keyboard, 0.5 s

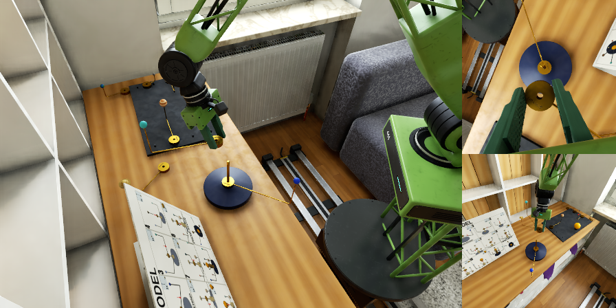R -31 597 568, 33 93 -17, -47 0 -88, 37. Base. Camera 786, 1 75 66, 100 -1 0

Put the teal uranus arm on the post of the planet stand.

> d12 f1 s13 e1 x36
